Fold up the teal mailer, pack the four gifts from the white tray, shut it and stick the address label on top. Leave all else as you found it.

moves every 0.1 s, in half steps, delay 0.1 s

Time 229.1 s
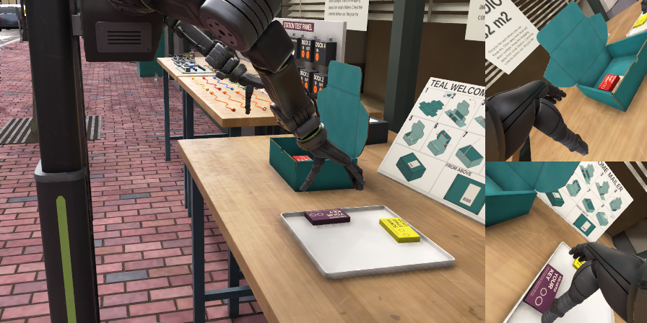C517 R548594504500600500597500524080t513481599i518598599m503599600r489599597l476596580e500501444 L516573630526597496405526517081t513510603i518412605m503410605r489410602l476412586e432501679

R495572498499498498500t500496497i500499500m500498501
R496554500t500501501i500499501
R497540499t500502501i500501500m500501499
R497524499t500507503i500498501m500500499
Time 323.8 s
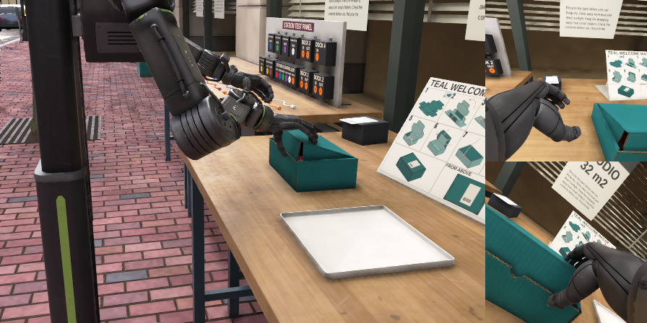C517 R536585562542588520587454518070t512499605i518581605m503582605r489581602l477577590e483554474 L516567635548569446417515446044t513489604i518433605m503432605r489432602l477430592e416509678

R482540495m500499500r500498500
R489530496i499497500m500497500r500497500
R494524496m500496501
R496516495i500497501m500495501r500497501
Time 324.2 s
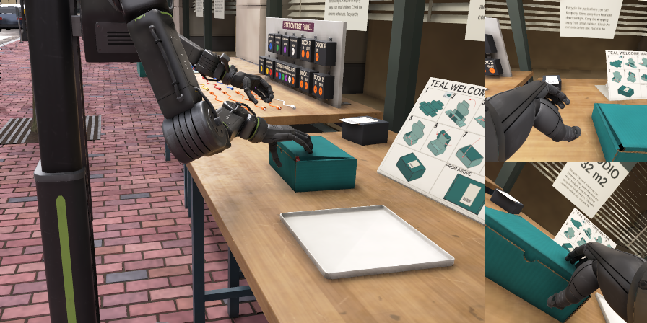C517 R533591561544588520587453517070t512499605i517581605m503584604r490581602l477578590e479556474 L516567635548569446417515446044t513489604i518433605m503432605r489432602l477430592e416509678

R497498497i500497501m500495501
R498476496m500494501r500498501
R504448494500498500500i500497500m500494500e520486486
R511424486498494501500i501500500r500500499e530474475
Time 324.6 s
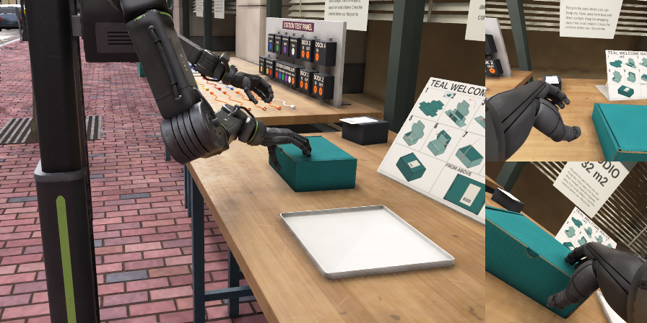C517 R533592561543588520587453517067t512499605i517578606m503580605r490579603l477578590e479556474 L516567635548569446417515446044t513489604i518433605m503432605r489432602l477430592e416509678

R529414467496486500500i500501500m500501500r500501499e544452451
R548414445492476501500
R567416425489468501500r500501500
R578416416487462501500
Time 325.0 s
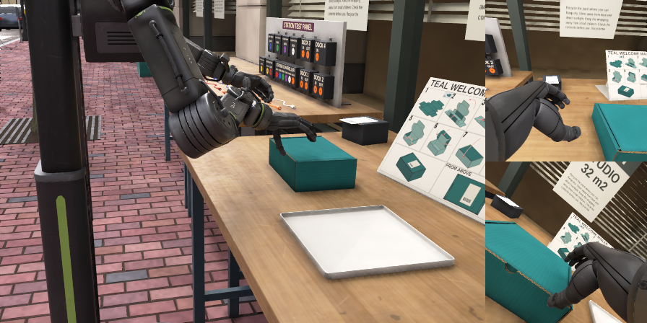C517 R536581557542588521586454523066t512499605i517579606m503579605r490579602l477578590e484550468 L516567635548569446417515446044t513489604i518433605m503432605r489432602l477430592e416509678

R580420415488462499500
R572426421489464501500
R557440437493472499500
R540454453494480501500
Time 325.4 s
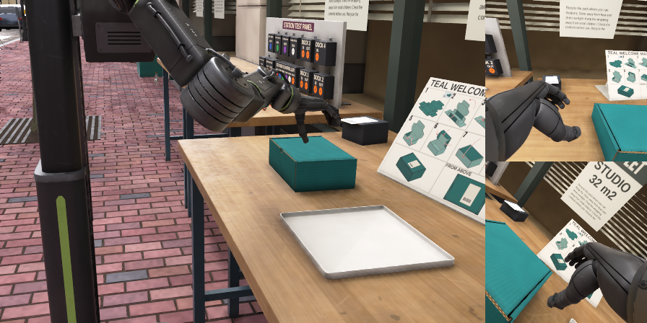C517 R548569545537590523579456542067t512499605i517579606m503579605r490579602l477578590e491533453 L516567634548570446417515446044t513489604i518433605m503432605r489432602l477430592e416509678

R523472472
hold
R502494495500498500500
hold
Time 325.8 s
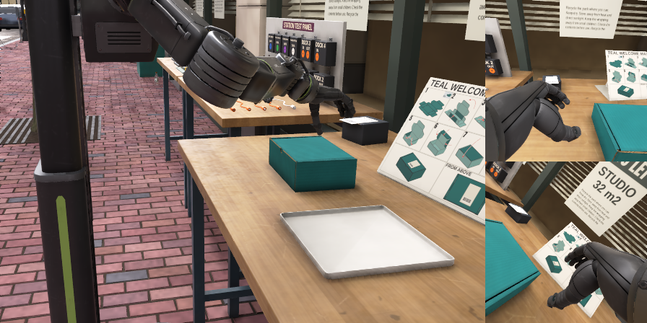C517 R553563539535591523575458550067t512499605i517579606m503579605r490579602l477578590e492524447 L516567634548570446417515446044t513489604i518433605m503432605r489432602l477430592e416509678

hold
hold
R488502499498492501500t500503500i500499500m500497500r500497500l500494502 L503498507506498499500t500497500i500503500m500503500r501503500l500501500
R478502499496482502500t500505500i500497500m500495500r500494500l500490502 L509498520517496499500t500491500i500505500m500509500r501508500l500507500e512494503
R465504501494472505500 L518498534528492498500t500495500i500505500m500505500r500510500l500511500e522488505
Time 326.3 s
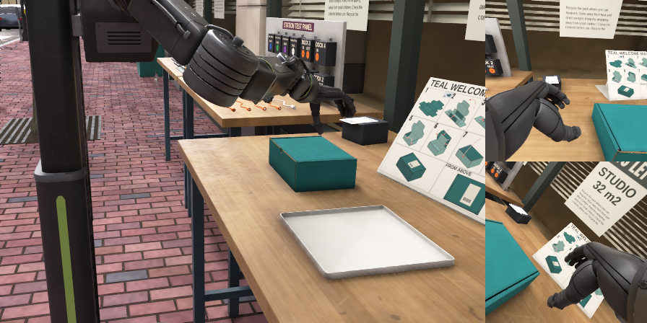C517 R553563539535591524575458551066t512500605i517578606m503579605r490579602l477577590e492523447 L516567635548570447417515446043t513489604i518433605m503433605r489432602l477430592e416509678

R457504502492464506500t500505500i500496500m500495500r500494500l500495500 L524498544537490499500t500496500i500505500m500506500r500505500e531486506
R452506500488458508500t500505500i500497500m500495500r500495500l500496500 L528496551543488498500t500497500i500505500m500504500r500504500l500503500e536484506
R448506502488456508500i500496500m500495500r500495500l500496500 L531496554546488499500i500505500l500501500e537490503
R448506502488456508500t500504500i500497500m500495500r500495500l500495500 L532496556546486499500t500496500e536496501
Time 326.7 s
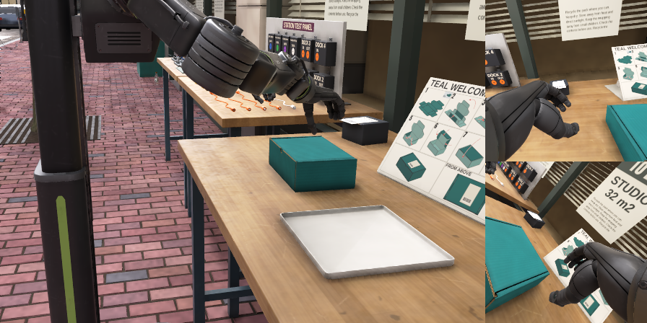C517 R547564539528593525566462565054t513506605i517574606m503572605r490571602l477567592e492519444 L520567641551577461420525445029t513482604i518440605m503441606r490441602l477440592e420507678

R446506503489456509500t500504500i500496500m500495500r500495500l500496500 L531498554546486499500t500498500m500502500e535502499
R446506503489456509500t500505500i500496500m500495500r500495500l500496500 L531498554546486499500t501493499i499504499m500503499
R446506503489456509500t500504500i500496500m500495500r500495500l500495500 L531500554548486498500t500499500i500501500m500501500
R448506502491456509500t500504500i500496500m500495500r500495500 L531500554548486498500i500499500m500499500
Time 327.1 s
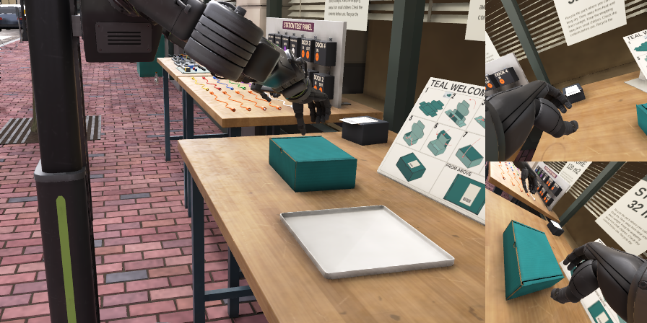C517 R539565540518595524550470581044t513511605i517570606m504566606r490565602l477562592e494512443 L525567651553583485424539448022t513478604i518444605m503444605r490442602l477440592e425506679

R448504502491456509500t500504500i500495500m500495500r500495500l500495500 L531500554548486498500
R452504502490460507500t500504500i500495500m500495500r500495500l500495500e521466508 L532500556546486499500
R460502503492466506500t500505500i500494500m500494500r500495500l500495500 L531500554546486499500
R472502502t500505500i500494500m500494500r500495500l500495500 L528500547539488500500
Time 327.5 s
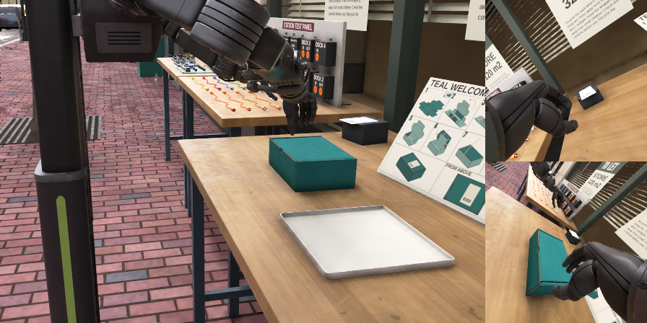C517 R531566540509597522531476592034t513515605i517564606m504560605r490559602l477556592e496506443 L531567660554583510428552454022t513478604i518443605m503443605r490442602l477440592e430509678

R483500501497488503500t500505500i500494500m500494500r500495500l500495500 L522500538532490498500
Rt500505500i501494500m500494500r500495500l500495500 L513498523522494499500
Rt500505500i501494500m500494500r500495500l500494500 L506498513
Rt500505500i500494500m500494500r500495500l500494500
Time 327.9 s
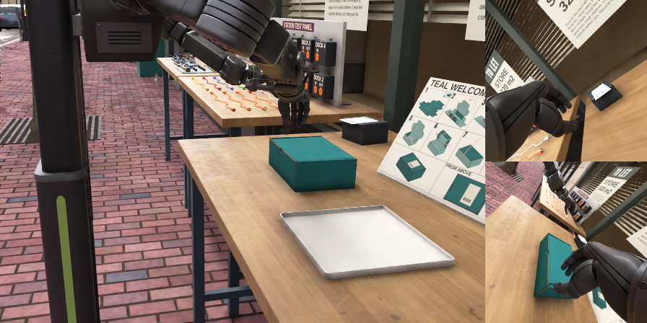C517 R528567540505598520523479595021t513521605i517557606m504552606r490553602l477550592e498504443 L535567667553580528431560460023t513478604i518443605m503443605r490442602l477440592e435512676

Rt500505500i500493500m500494500r500495500
Rt500505500i500493500m500494500r500495500
Rt500505500i500493500m500495500r500495500
Rt500506500i500493500r500495500
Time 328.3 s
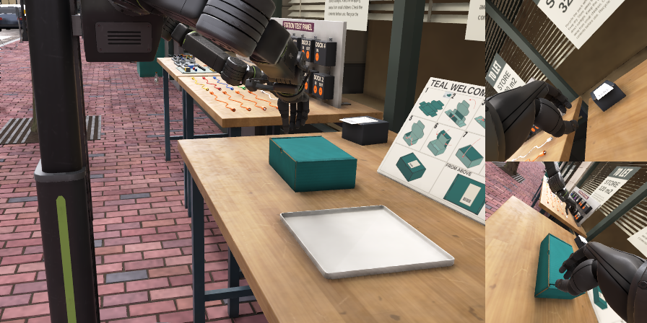C517 R528567541505598520523479595007t513527605i518549606m504545606r490547602l477544592e498504443 L535567668553579530431561461023t513478604i518443605m503443605r490442602l477440592e435512676

Rt500506500m500498499 B502500500
Rt500506499i500496499 B509500497
Rt500503499 B521500493
Rt500506498i499495499m500498500 B534500489
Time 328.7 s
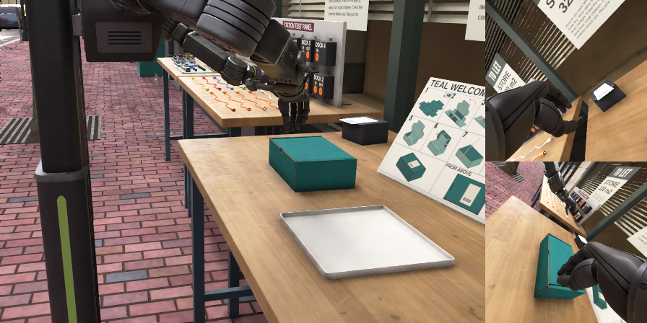C517 R528566540505598520523479595000t513533605i518543606m504542605r490542602l477544592e499504443 L536567668554579530431562462023t513478604i518443605m503443605r490442602l477440592e437512676

Rt501510497i499493498m500497499 B544500487
Rt500504499i499496499m500499500 B549499486
Rt501504499 B549499486
B544499487
